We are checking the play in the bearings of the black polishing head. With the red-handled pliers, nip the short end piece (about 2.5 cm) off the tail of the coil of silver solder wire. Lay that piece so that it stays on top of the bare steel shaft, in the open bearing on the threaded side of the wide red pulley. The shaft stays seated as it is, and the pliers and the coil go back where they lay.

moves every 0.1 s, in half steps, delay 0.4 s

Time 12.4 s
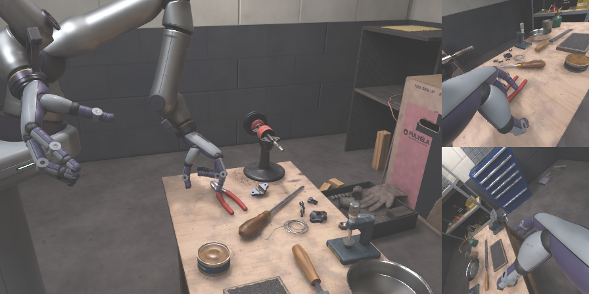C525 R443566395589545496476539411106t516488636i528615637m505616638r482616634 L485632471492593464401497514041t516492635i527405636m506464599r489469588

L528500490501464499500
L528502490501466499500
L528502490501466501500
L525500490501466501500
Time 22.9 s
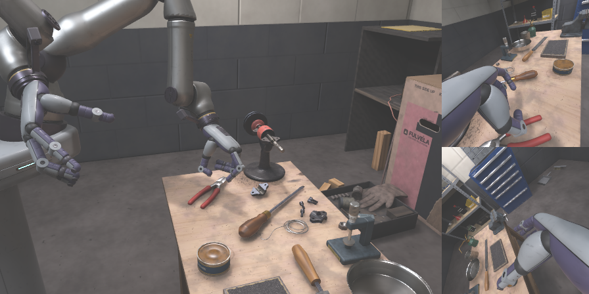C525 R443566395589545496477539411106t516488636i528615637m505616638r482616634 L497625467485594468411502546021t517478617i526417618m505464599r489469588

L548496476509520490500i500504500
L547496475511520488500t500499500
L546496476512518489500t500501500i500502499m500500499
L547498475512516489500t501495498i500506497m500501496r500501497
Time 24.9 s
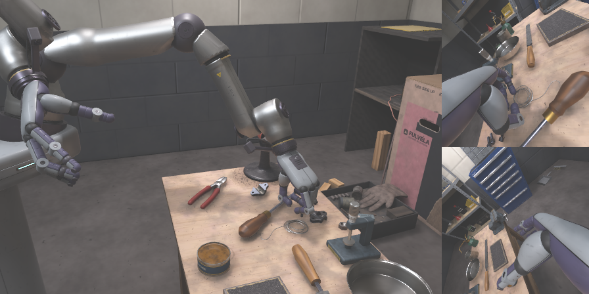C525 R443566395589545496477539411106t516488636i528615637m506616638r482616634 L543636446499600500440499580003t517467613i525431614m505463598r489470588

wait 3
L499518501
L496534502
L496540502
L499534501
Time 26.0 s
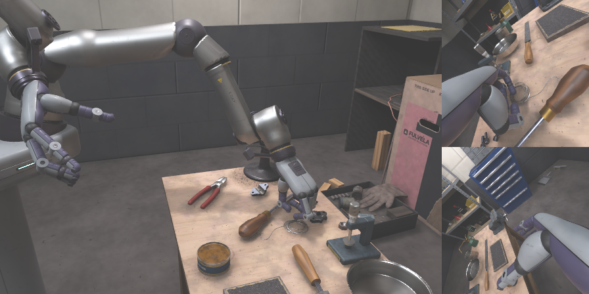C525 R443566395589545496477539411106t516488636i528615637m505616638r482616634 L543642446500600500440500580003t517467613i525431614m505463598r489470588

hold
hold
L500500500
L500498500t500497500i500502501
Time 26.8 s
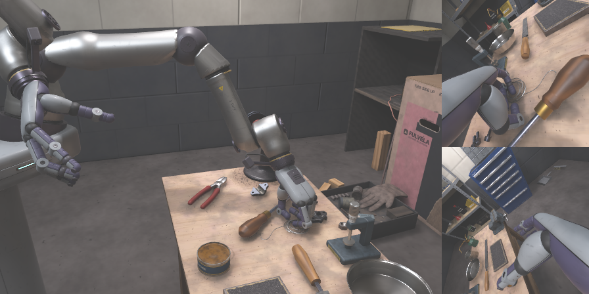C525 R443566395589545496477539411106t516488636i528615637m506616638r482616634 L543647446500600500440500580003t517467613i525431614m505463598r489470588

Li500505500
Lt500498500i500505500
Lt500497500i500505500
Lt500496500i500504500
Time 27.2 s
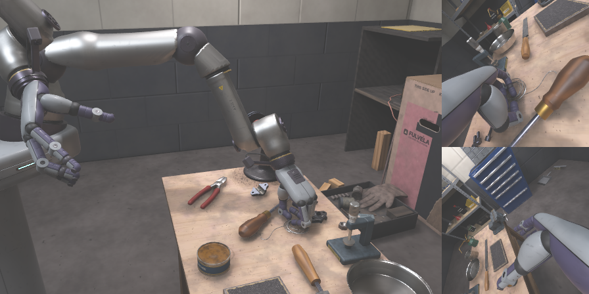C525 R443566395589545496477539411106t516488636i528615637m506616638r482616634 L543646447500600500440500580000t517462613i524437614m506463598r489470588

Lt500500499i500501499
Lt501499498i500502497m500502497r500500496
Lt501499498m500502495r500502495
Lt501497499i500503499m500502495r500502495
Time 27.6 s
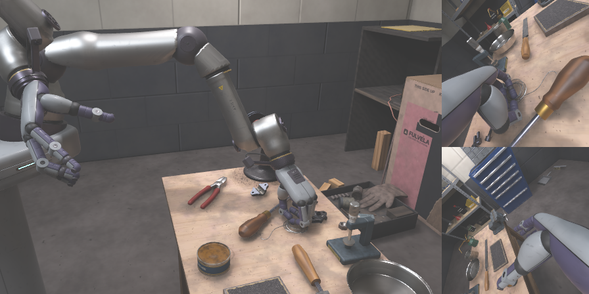C525 R443566395589545496477539411106t516488636i528615637m506616638r482616634 L543646446500600500440500580000t517460613i524442615m505463598r489470588

Li500503499m500502495r500501495
Lm500502495r500501495
Lm500502495r500501495
L500500500m500501495r500501495
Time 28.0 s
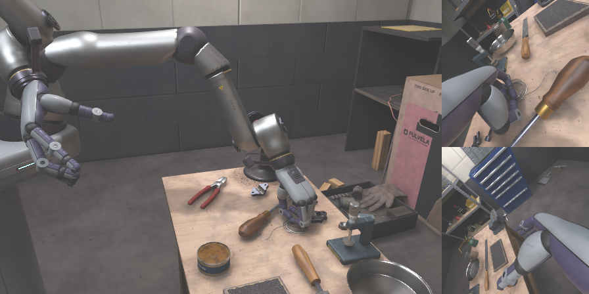C525 R443566395589545496477539411106t516488636i528615637m506616638r482616634 L543646447500600500440500580000t517459612i524443613m505465595r489471584

L500494500
L500486500m500500496r500499497
L500476500
L500470500
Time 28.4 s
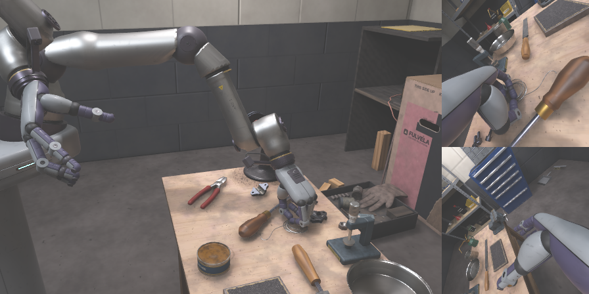C525 R443566395589545496477539411106t516488636i528615637m506616638r482616634 L543646447500600500440500580000t517458612i524443614m506467590r489472579

L500468500
L500472500
L500480500
hold
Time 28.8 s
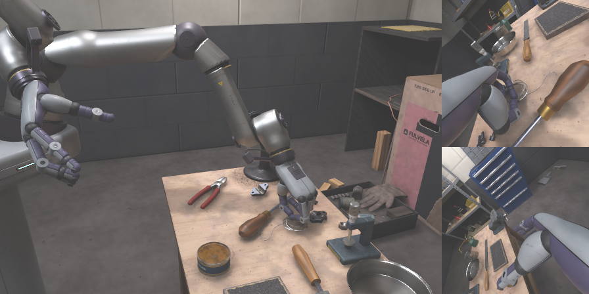C525 R443566395589545496477539411106t516488636i528615637m506616638r482616634 L543642447500600500440500580000t517458612i524443614m505467585r489472575

L500500500
hold
hold
hold
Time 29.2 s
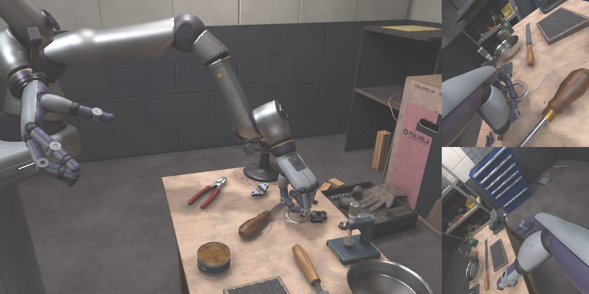C525 R443566395589545496477539411106t516488636i528615637m506616638r482616634 L543637447500600500440500580000t517458612i524443614m506467584r489471575

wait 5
Rm500495501r500499500
Rm500474500r501486502
Rm500444487r504452496
Rm500435472r506428474
Rm500450466r505433455
Rr503463465
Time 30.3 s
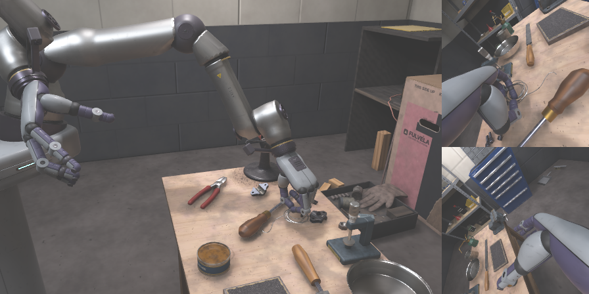C525 R443566395589545496477539411106t516488636i528615637m505615638r482616634 L543638447500600500440500580000t517458612i524443614m505467584r489471575

Rm500492489
Rm500495492r500496491
Rt500502501i500498501m500497494r500497492 L500498500
R506506508499496504500t500507501i499492501 L490484502t500498499i500504498r500500499
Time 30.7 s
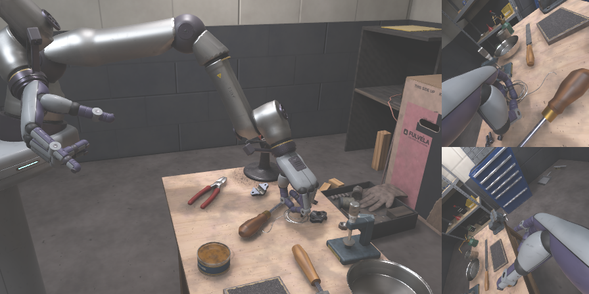C525 R443566395589545496477539411077t516488636i528615637m506547615r488545613 L543638447500600500440500580000t517458612i524443614m505467584r489471575

R512514519496490507500t500512501i499488501 L479466505500502500500
R519524533494482513500t500512501i499488500 L465446514501508496500
R523532543492476517500i499490499 L454436524501516493500
R529536548491472519500i500496500 L455446532501526490500
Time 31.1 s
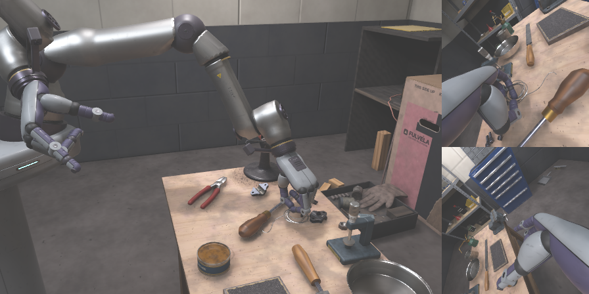C525 R443566395589545496477539411072t517488636i528615637m505538602r489532593 L543638447500600500440500580000t517458612i524443614m505467584r489471575

R531538549491470519500t500503498i500496500 L464468537501532487500
R531540552490468518500t500498499i500495500 L471482538501534484500
R529538551491468516500t500509501i499484500m500498497r500499497 L474486538501534484500
R531538552491468516500t500502500i500499500m500499500r500500501 L474488538499532483500
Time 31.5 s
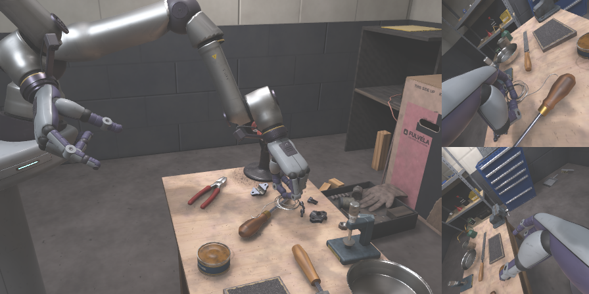C525 R447571401585553504484533407050t517502639i527600638m505537599r489531588 L537627450503600500445502584000t517458613i524443615m505467584r489471574

R531538552489468515500t500510500i500494500m500499499r500500499 L474488538498530482500
R531540552489468515500t500499499i501508500m500501502r500501502 L474488541496530478500
R531538549491468513500m500501501 L474488538496530478500
R532538551489466512500 L474488538497528476500
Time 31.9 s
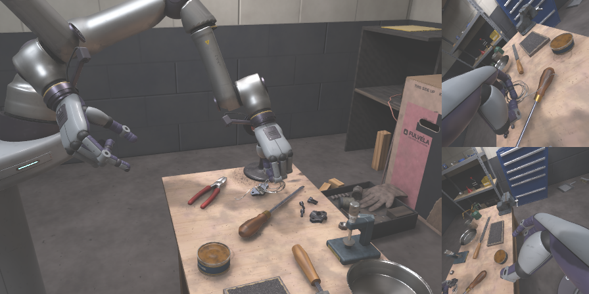C525 R453580413574564518502524403045t517503637i526592638m506536598r489530588 L530621458515599499467506594000t517458613i524443615m506467584r489471574

R532540554489466512500 L474488538496526475500
R531538552489466509500 L475488539496524472500
R531538552490466508500 L475490539496522472500
R529538551489466506500 L475488539497520470500
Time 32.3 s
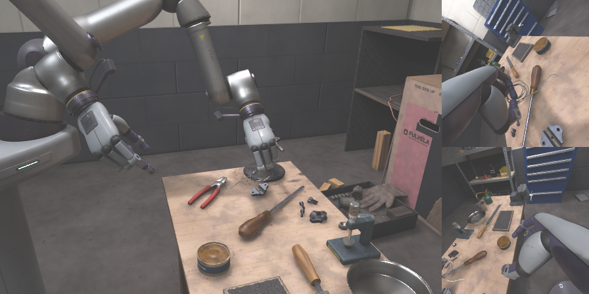C525 R459589425561574528523518404041t517508637i526594638m506536598r489531588 L525618466530595492491511599000t517458613i524443615m505467584r489471574

R531538549489466506500 L474490538496520469500
R532540554489466506500 L474490538497518468500
R532542554489468503500 L475490539497516468500
R533546556489468503500 L476490538498514466500
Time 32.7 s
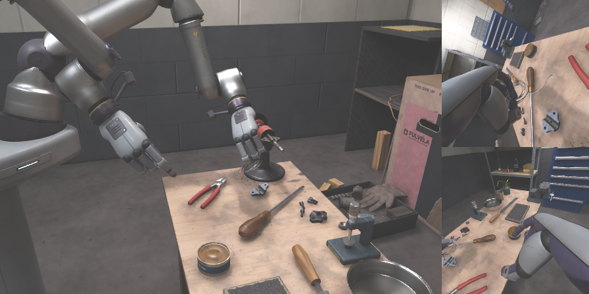C525 R466598437547581535545512412043t517506637i527596638m505536599r489531588 L520615474547587482512514598000t517458613i524443615m505467584r489471574

R534552561490472502500 L476492538498512466500
R533558559494480500500 L475492537498510463500
R528558555496486499500 L475492537499508462500
R527556548 L478492534501506463500
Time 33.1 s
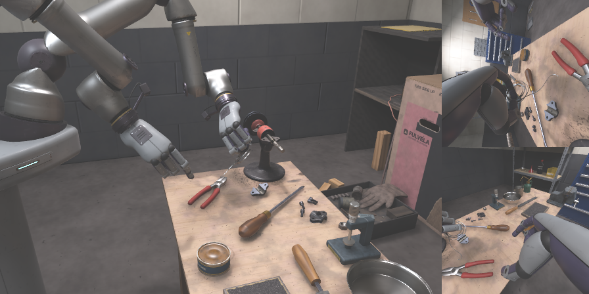C525 R472607448534586537565507425043t517506637i527596638m506536599r489531588 L515612482563573473528511595000t517458613i524443615m505467584r489471574

R524556546500498500500 L478492534502506464500
R519548536 L478494534502504464500
R514534526 L479494532502502464500
R509520514501500499500 L479494532504500463500i500504496
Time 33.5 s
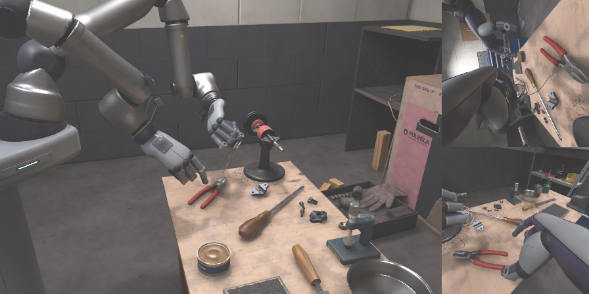C525 R478619461526589537577504436044t517506637i527596638m506536599r489531588 L511609489579553467537503593000t517458613i524443615m506467584r489471574

R504506504 L479492532505498462500
L480492531507496463500
L483494528507496468500
L486496522506496476500
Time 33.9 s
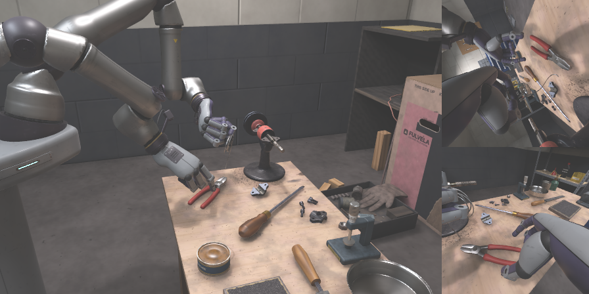C525 R482628468526589537578504437044t517506637i527596638m506536599r489531588 L507607496588533466539492592000t517458613i524443615m506467584r489471574

L489498515503496481500
hold
L499500501
L501500501500500500500
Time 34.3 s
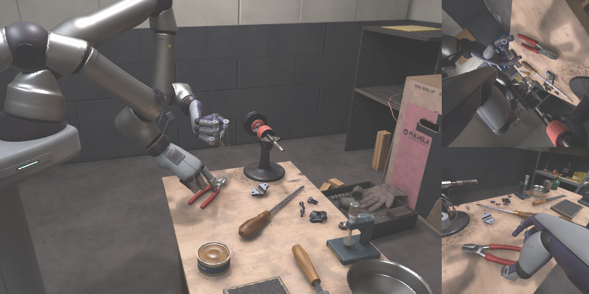C525 R483630469526589537578504437044t517506637i527596638m506536599r489531588 L502604503595508469532477592000t517458612i524443614m505467584r489471574

hold
L500500500
hold
hold
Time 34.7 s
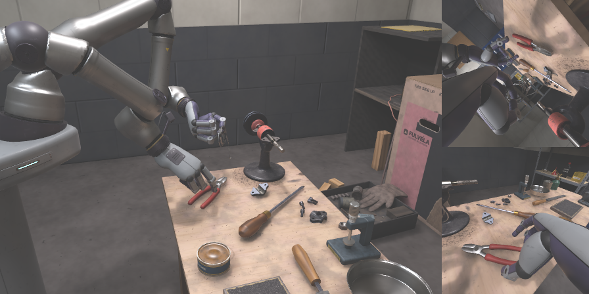C525 R483630469526589537578504437044t517506637i527596638m506536599r489531588 L501603505596500470529473592000t517458612i524443614m506467584r489471574

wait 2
R485508502500496500500
R468516506500494500500
R455524508500490500500
R451530507500490500500
R465534503500494500500
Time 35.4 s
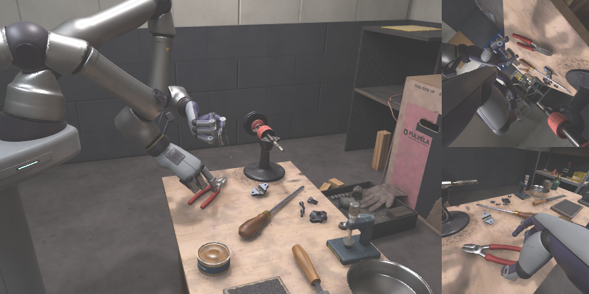C525 R483630469526589537578504437044t517506637i527596638m506536599r489531588 L501603506596500470528472592000t517458612i524443614m505467584r489471574

R483534501500496500500
R503526494
R518512489
R525506487
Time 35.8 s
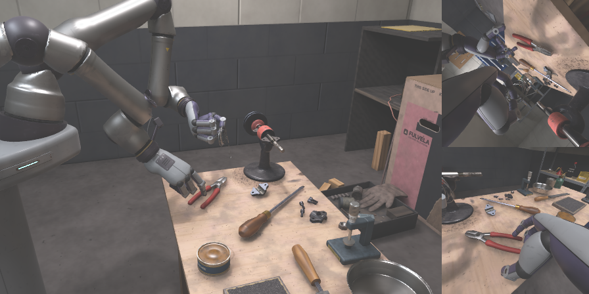C525 R474635471524589539582503442044t517506637i527596638m505536599r489531588 L501603505596500470529472592000t517458612i524443614m506467584r489471574

R525502487
R526500486 L500506494
R526498486 L499512489
R525500487 L499514489500502500500
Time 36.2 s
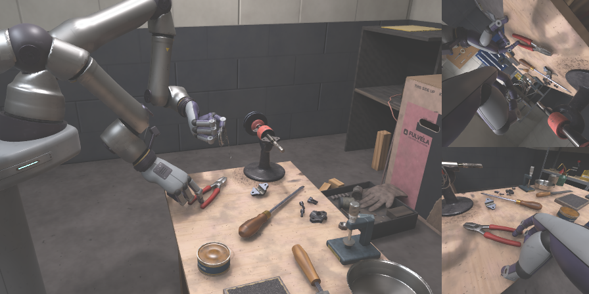C525 R474640470523589540583504444043t517506637i527596638m505536599r489531588 L501603506596500470529472592000t517458612i524443614m506467584r489471574

R521498489t499497500i500504499 L499512489
R508488497t500492500i501510499 L499514489
R500476500t500487500i502515500 L498514487
R500478506500498500500t500486499i501514500 L497514489
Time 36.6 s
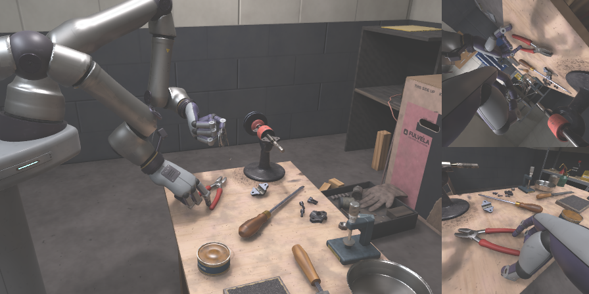C525 R479640467523589539583503444043t517506637i526595638m505536599r489531588 L501605504596500470528473592000t517458612i524443614m505467584r489471574

R507484504500494500500t500490499i501507500 L499514489
R513492504500492500500i500504499 L499512489
R517498502500492500500i500502500 L498510490500502500500
R519502503500490500500 L500506494
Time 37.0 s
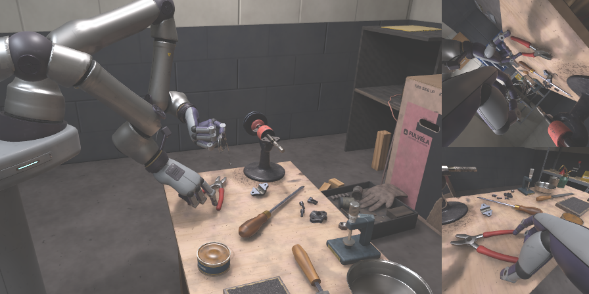C525 R482638466523589539583503444055t517499637i527604638m505536599r489531588 L501608502595500470529473592000t517458612i524443614m506467584r489471574

R519502503500490500500
R516508501 L500500500
R510516501501496499500
R506522503
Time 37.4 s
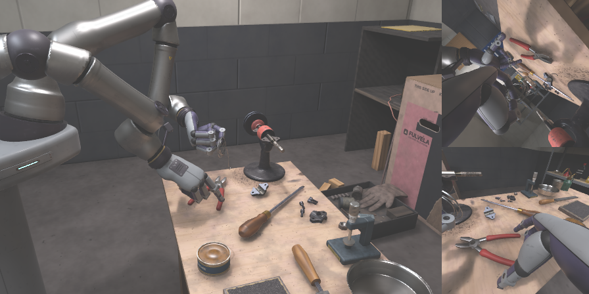C525 R484635467521589540585503448069t517489636i528613638m505536599r489531588 L500610500595500469530473591000t517458612i524443614m505467584r489471574

R504522501
R500516500500500500500
hold
hold
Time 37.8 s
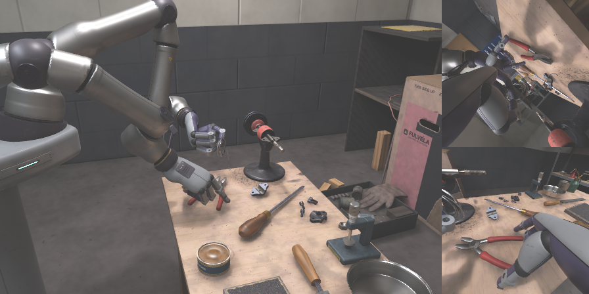C525 R487637467519589541588503452070t517489636i528614638m506536599r489531589 L500610499595500469530472591000t517458612i524443614m505467584r489471574

hold
hold
hold
hold
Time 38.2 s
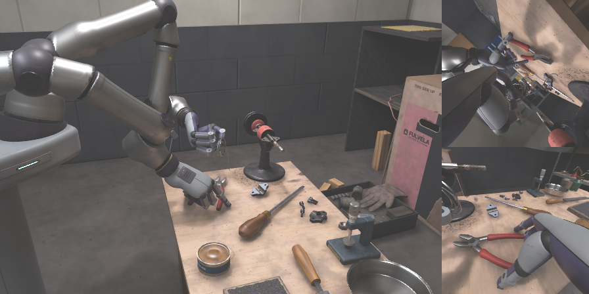C525 R487640467519589541588503453070t517489636i528614638m506536599r489531588 L500610499595500469530472591000t517458612i524443614m506467584r489471574

hold
L499506499504502504500
L496512496506502508500
L494514495509504511500
L495514493509504511500
L495514493509504511500
L494512492508502510500
L495508490
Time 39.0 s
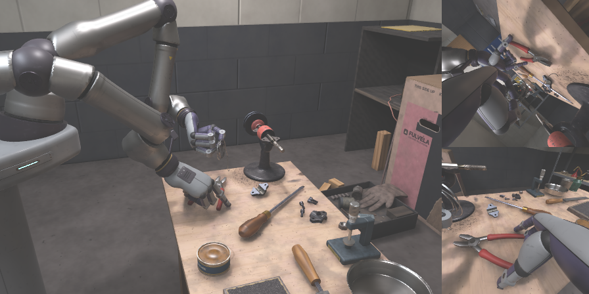C525 R487640467519589541588503453070t517489636i528614638m506536599r489531588 L500612499595503468532471590000t517458612i524443614m505467584r489471574

L496506486501502501500
L495504485501502501500
L495502485
L495502485
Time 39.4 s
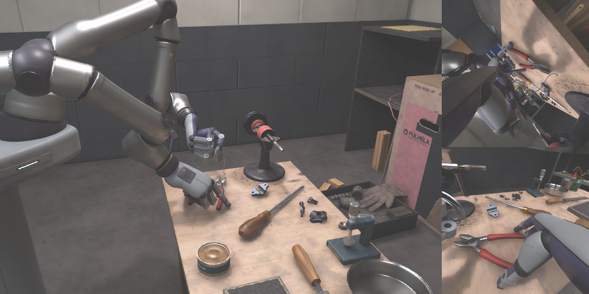C525 R487640467519589541588503453070t517489636i528614638m506536599r489531588 L499615497593513466536468588000t517458612i524443614m506467584r489471574

L495504485
L496504486
L497502489
L497502492
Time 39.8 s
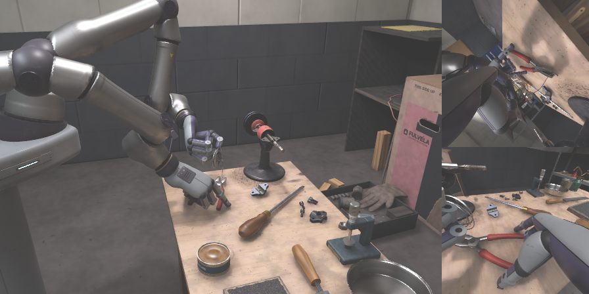C525 R487640467519589541588503453070t517489636i528614638m505536599r489531589 L498616495593514465537467587000t517458612i524443614m505467584r489471574

hold
L500500500
hold
hold
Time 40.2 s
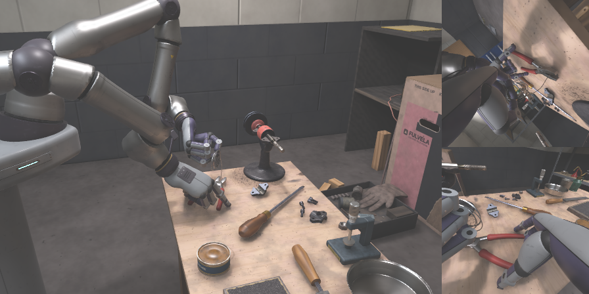C525 R487640467519589541588503453070t517489636i528614638m506536599r489531588 L497617491593514466537467587000t517458612i524443614m505467584r489471574

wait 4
Rt500506501i500498500
Rt500509501i500496501
Ri500494501
Rt500505500i500494500
Rt500505500
Rt500505500i500497500
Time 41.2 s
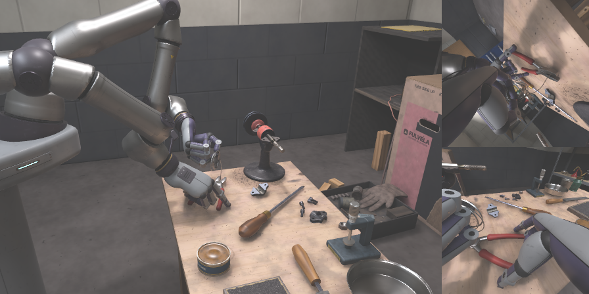C525 R487640467519589541588503453066t517492636i528612638m505536599r489531589 L497617491593514466537467587000t517458612i524443614m506467584r489471574

Rt500505500i500496500
Rt499505500i499495500
Rt499506500
Ri500502500
Rt499506500
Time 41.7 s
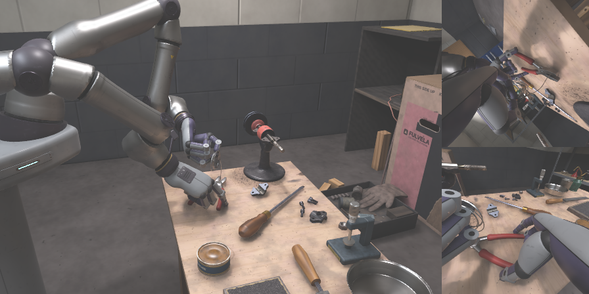C525 R487640467519589541588503453054t517500637i527605638m505536599r489531588 L497617491593514466537467587000t517458612i524443614m506467584r489471574

hold
Rt499506500 Lt502498500
hold
Rt499506500
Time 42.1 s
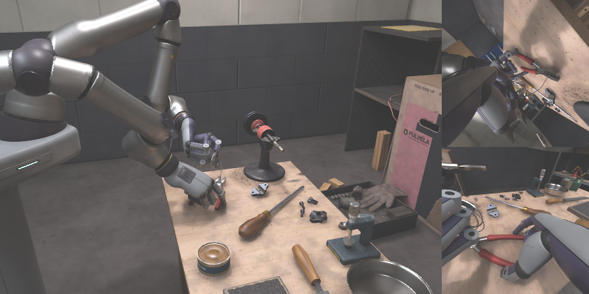C525 R487640467519589541588503453048t517504637i527602638m506536599r489531589 L497617491593514466537467587000t517458612i524443614m506467584r489471574

hold
hold
Rt499505500
hold
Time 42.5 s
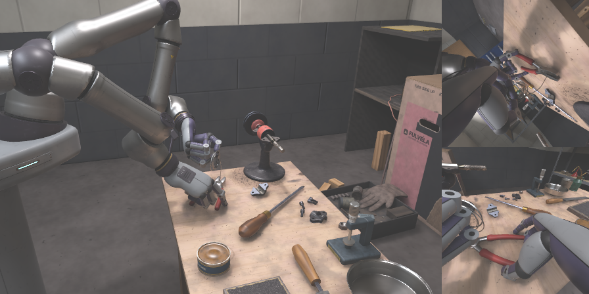C525 R487640467519589542588503453047t517507637i527605638m506536599r489531588 L497617491593514466537467587000t517458613i524443614m505467584r489471574

hold
Rt499505500
hold
hold
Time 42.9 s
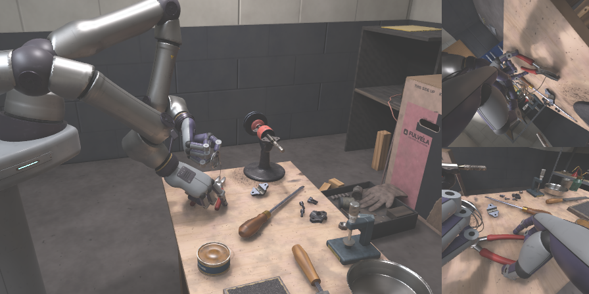C525 R487640467519589542588503453046t517509637i527605638m506536599r489531589 L497617491593514466537467587000t517458613i524443614m505467584r489471574

Rt500510500i499489501m500499498r500499498
Rt501523498i498475501m500498495r500498495
Rt501535494i497464498m500498495
Rt501529494m500498495r500499495
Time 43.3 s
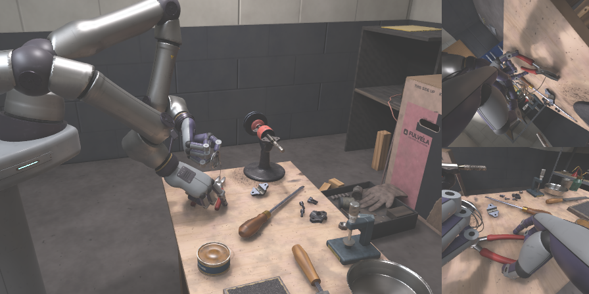C525 R487640467519589542588503453044t517510637i527605638m506536599r489531589 L497617491593514466537467587000t517458613i524443614m505467584r489471574

Rt501530491i498471493m500498495r500499495
Ri498471493m500498495r500499495 Lt501499500m500500499
Rt502530491i498470492m500498495r500499495 Li500503498m500500501r500500501
Ri498470493m500499495r500499495 Lm500500502r500500502
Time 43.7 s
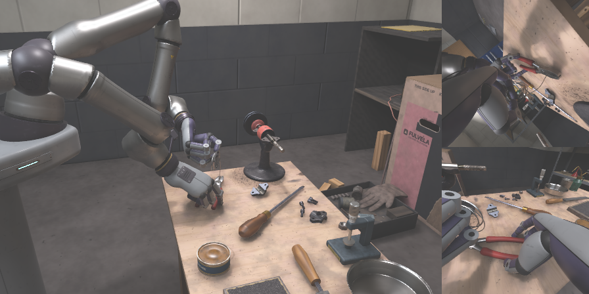C525 R487640467519589542588503453025t518522637i526590640m506535595r489529585 L497617491593514466537467587000t517458612i524443614m506467584r489471574

Rm500499495r500499495 Lm500500503r500500503
Rm500499495r500499495 Lm500499503r500500503
Rm500499495r500500496
hold
